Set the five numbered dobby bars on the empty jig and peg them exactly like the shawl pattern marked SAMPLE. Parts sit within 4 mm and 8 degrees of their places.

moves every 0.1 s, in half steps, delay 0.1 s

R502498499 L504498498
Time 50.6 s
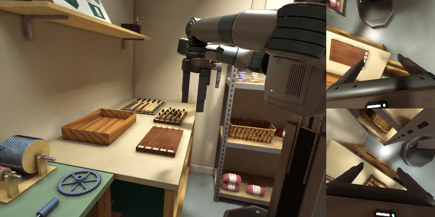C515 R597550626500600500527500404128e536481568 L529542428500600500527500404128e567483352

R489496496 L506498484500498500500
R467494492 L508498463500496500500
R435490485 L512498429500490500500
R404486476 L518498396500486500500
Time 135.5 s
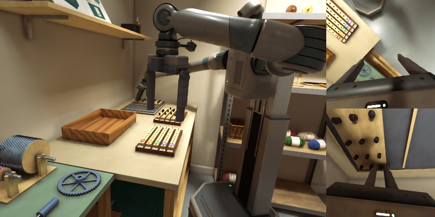C515 R443602701462590520453500412025e552520679 L503541394500600500564500423128e584490371

R501498497500500500483
hold
hold
hold
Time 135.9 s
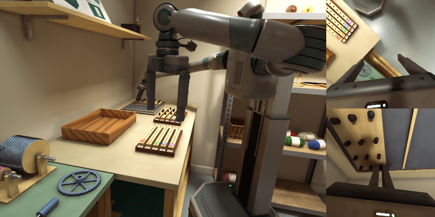C515 R443602701462590520453500412011e551520678 L503541394500600500564500423128e584490371

hold
R502498499500500500496
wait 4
R503498496
hold
hold
hold
R502474499
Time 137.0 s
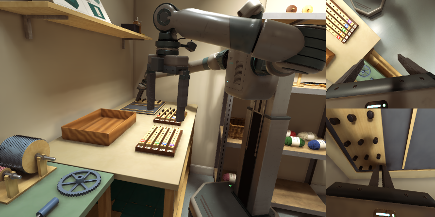C515 R443602701462590520453500412011e551520678 L503541394500600500564500423128e584490371

R502450499
R502424495
R506412484500498500500
R508414454500494500500
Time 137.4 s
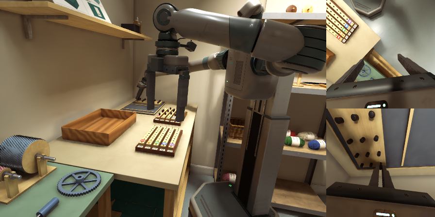C515 R443597700462590520453500412011e552518679 L503541394500600500564500423128e584490371

R513426422500488500500
R518444387500482500500
R522458367500478500500e517480512
R524472353500472500500
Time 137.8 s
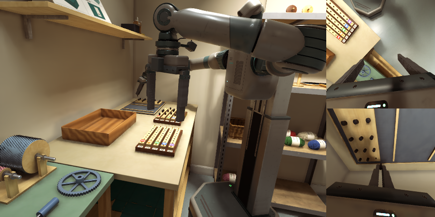C515 R444585690461590518458500409011e556514682 L503541394500600500564500423128e584490371

R525480347500468500500
R526490343497464499500
R526494343497462499500
R525498341497462499500
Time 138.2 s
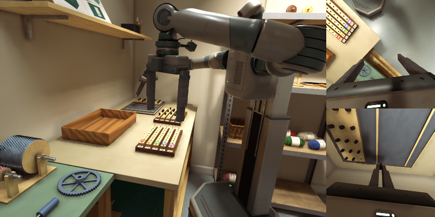C515 R448581667458590513473501404011e558512684 L503541394500600500564500423128e584490371

R525498341500460500500
R526498343500460500500e469512482
R526498343500460500500
R526498343497460499500
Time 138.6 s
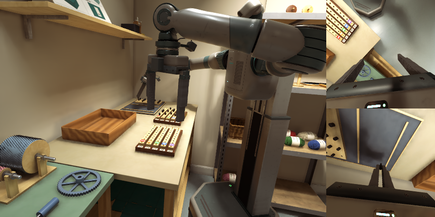C515 R452581642456590503494501400011e555514682 L503541394500600500564500423128e584490371

R526498343497460499500
R526498345499460498500
R526498345500460500500
R527498342500460500500e440524454
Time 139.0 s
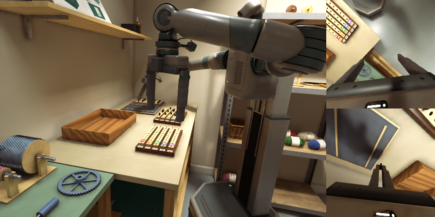C515 R456581617457590493516500401011e549516678 L503541394500600500564500423128e584490371

R528498344498460501500
R526498345498460501500
R526498345500460500500
R528498344500460500500
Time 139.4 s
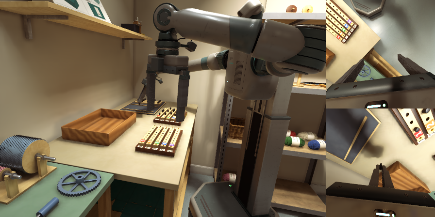C515 R460581592459590484537500407011e540520670 L503541394500600500564500423128e584490371

R528498344500460500500
R529498346497460499500e429522419
R529498346497458499500e429516414
R530498347498458501500
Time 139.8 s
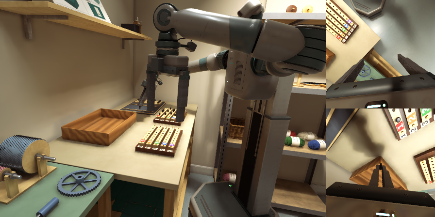C515 R464581567464590476556500417011e529525659 L503541394500600500564500423128e584490371

R529496346500458500500
R529498346500458500500
R529498346500458500500
R530498347498458501500
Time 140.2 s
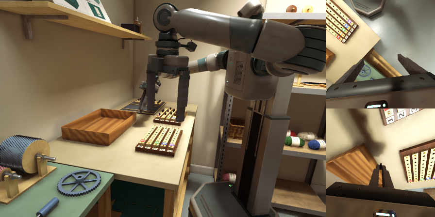C515 R469581543471590468574500433011e518527644 L503541394500600500564500423128e584490371

R530496347498458501500
R533498348498460501500e452506379
R533502348498460501500e455504373
R529510350498464501500
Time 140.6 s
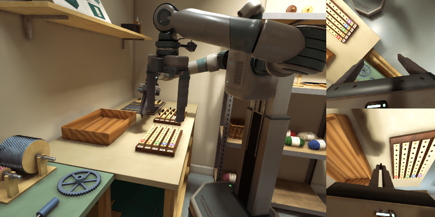C515 R474581518479590462587500451011e510530625 L503541394500600500564500423128e584490371

R528518353500466500500
R528528357500472500500
R526534367499476503500
R522534391499482503500
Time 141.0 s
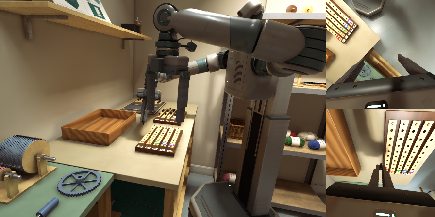C515 R478584494487590459595499469011e504531605 L503541394500600501564500423128e584490371

R518528418499488503500
R512516452
R506506477
hold
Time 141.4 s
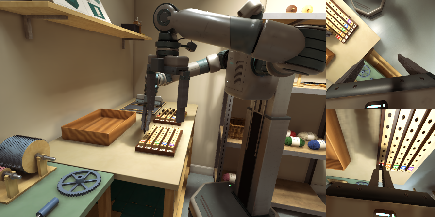C515 R481589479490590458597500477011e504534591 L503541394500600501564500423128e584490371

hold
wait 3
R502496504
R501496506
hold
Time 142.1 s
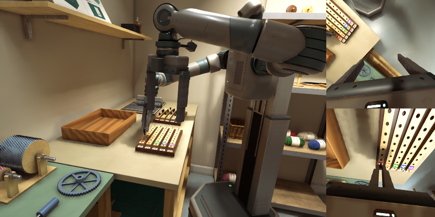C515 R481589478490590458597500477011e504534590 L503541394500600501564500423128e584490371

hold
hold
hold
R501508502
R501516502
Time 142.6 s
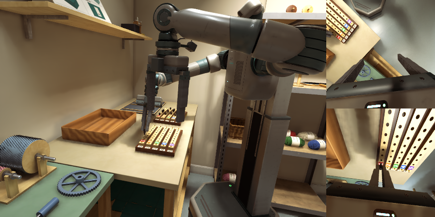C515 R481589478490590458597500477011e504534590 L503541394500600501564500423128e584490371

R503522501
R503524501
R503524501
R501526502
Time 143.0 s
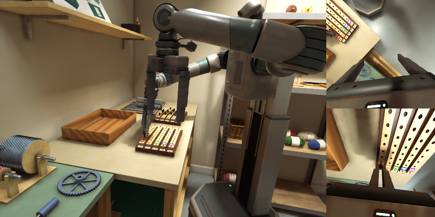C515 R481593478490590458597500477011e505536590 L503541394500600501564500423128e584490371

R501526502
R502526504
R502518504
Re501502497
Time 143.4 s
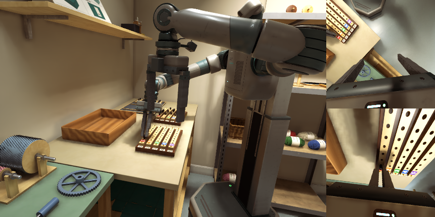C515 R481597478490590458597500477011e506538590 L503541394500600501564500423128e584490371

R501502502
hold
hold
R503500501500500500514
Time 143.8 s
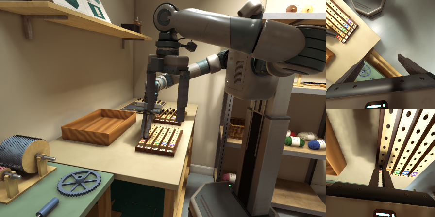C515 R481598478490590458597500477010e506539590 L503541394500600501564500423128e584490371

hold
hold
hold
R502492504
R502474504
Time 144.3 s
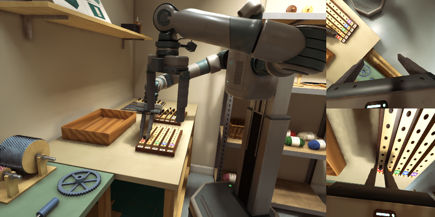C515 R481598478490590458597500477025e506539590 L503541394500600501564500423128e584490371

R501454506
R498438519500502500500
R496432538500504500500
R491444573500510500500
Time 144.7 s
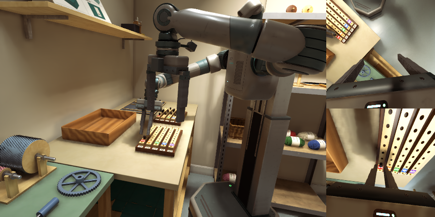C515 R481593479490590458597500477025e505536591 L503541394500600501564500423128e584490371

R485462605499514498500e504482594
R481478630499520498500e512486615
R479486644500524500500
R479490648500530500500
